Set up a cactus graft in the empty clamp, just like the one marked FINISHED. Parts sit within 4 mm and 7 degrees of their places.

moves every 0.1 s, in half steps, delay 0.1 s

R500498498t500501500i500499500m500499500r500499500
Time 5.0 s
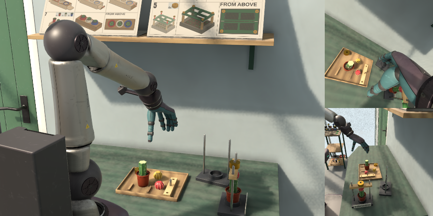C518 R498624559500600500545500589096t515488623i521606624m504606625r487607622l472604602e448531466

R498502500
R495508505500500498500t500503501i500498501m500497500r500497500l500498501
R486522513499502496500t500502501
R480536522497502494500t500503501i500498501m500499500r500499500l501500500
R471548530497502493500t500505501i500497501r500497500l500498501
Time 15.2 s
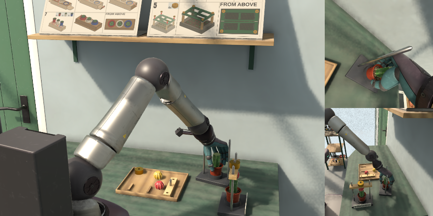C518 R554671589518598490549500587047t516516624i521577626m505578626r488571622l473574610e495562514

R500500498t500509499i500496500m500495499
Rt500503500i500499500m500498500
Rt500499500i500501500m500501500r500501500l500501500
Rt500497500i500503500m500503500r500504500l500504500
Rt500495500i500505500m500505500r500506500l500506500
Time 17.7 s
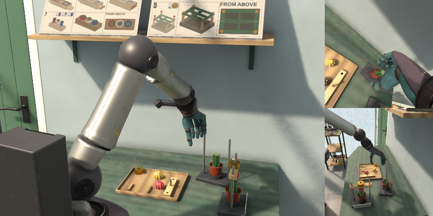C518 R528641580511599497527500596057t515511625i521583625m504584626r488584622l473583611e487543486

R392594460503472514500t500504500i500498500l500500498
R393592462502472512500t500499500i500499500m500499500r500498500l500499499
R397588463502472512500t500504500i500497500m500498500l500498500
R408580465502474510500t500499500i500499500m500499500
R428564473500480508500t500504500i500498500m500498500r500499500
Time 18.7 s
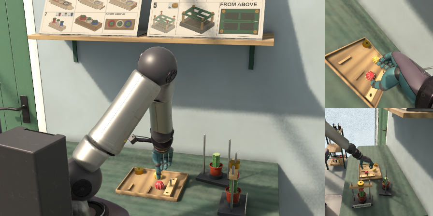C518 R498668570500600500499500600051t515514625i521580625m504579626r488581622l473583609e499550484

hold
R499512496
R497526496t500501500r500499500l500499500
R497550496
R497564496m500499500r500496500l500496500
R500558498t500505499i500497500m500498499r500497500l500497500
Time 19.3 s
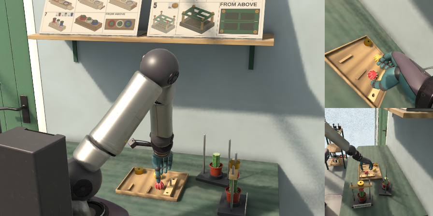C518 R497673570500600500500500600050t515515625i521580625m504579626r488580622l472582609e500551486

R500542498t500504500i500496500m500496500r500497500l500497500
R500522498500500500500i500498500m500498500
R500512498t500499500m499500500
Rt499500500i500499500m500499500
R500502498m500499500
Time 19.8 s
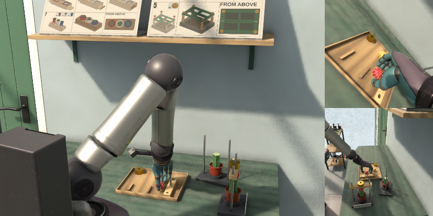C518 R497680570500600500500500600044t515518624i521577625m504577625r488576622l472578609e503556492

Rt500501500
Rt500506500i500494500m500494500r500494500l500494500
Rt500502500i500499500m500499500
Rt500506499i500497499m500498499r500494500l500494500
Rt500504500i500495500m500495500r500495500l500495500
Ri500496500m500495500r500495500l500495500
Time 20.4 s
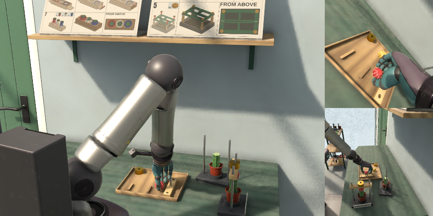C518 R497680570500600500500500600036t515522624i521573625m504573625r488570622l472572609e503556492

Rt500503500i500496500m500496500
Rt500501500i499500500m500499500r500497500l500497500
Rt500505499i500498500
Rt501507498i500497499m500498499
hold
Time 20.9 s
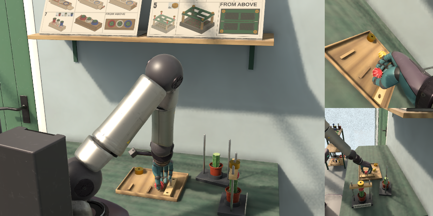C518 R497680570500600500500500600029t515525624i521568625m504570626r488564622l472566609e503556492

Rt500504499m500497499r500499500l500499500
Ri500497500
hold
hold
hold
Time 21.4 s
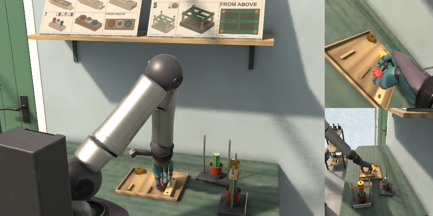C518 R497680570500600500500500600029t515525624i521568625m504569625r488563622l472565609e503556492

R500486498
R500468498
R502436500
R506406501
R517382505500504500500
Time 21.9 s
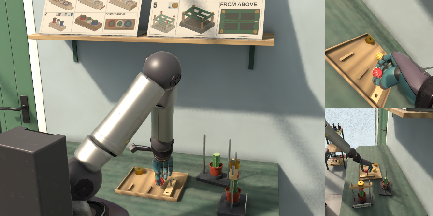C518 R498674570500600500500500600029t515525624i521568625m504569625r488563622l472565609e502554489

R530368508500506500500
R550368515500510500500
R567376522500512500500
R589392530500516500500
R606410535500518500500
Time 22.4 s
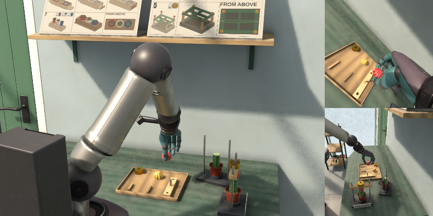C518 R507649573500600500505500600028t515525624i521568625m504569625r488563622l472565609e496546475

R622434540500522500500
R630452542500524500500
R635464543500524500500e541536535
R637470543500524500500
R630474540500524500500
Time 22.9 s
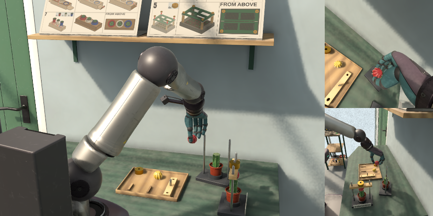C518 R532637581500600500521500598028t515525624i521568625m504569625r488563622l472565609e499549478

R619478538500522500500
R592482531500518498500t499504499
R565486520502512498500
R534492510t499505499
R515496503
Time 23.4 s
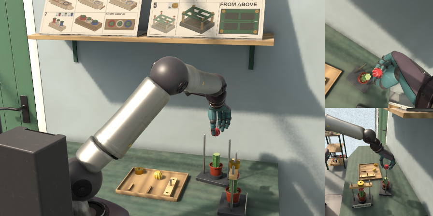C518 R552633588500600500533500594029t514525624i521568625m504569625r488563622l472565609e506556486

hold
hold
hold
R498506498500500498500
R498516498
R498536498499500496500
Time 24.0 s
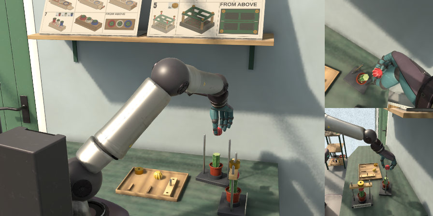C518 R554633589500600500534500594029t514525624i521568625m504569625r488563622l472565609e507557486

R500558498t501505499
R498580498
R498592498
R498582498
R498558498
